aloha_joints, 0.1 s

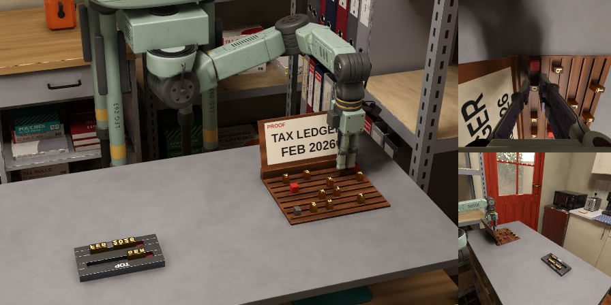R joints -98 102 79 105 75 97 -96, 567 332 49, 0 0 -100, 100 -4 0, 16. Torso joints 598. Base. Camera 1943 -467 998, -81 29 -51, 34 94 0
[-1.716, 1.782, 1.374, 1.831, 1.315, 1.700, -1.681, 0.14, 0.598, 0.000, 0.000, 0.000]

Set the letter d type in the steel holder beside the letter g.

[-1.702, 1.821, 1.323, 1.805, 1.267, 1.743, -1.632, 0.10, 0.598, 0.000, 0.000, 0.000]
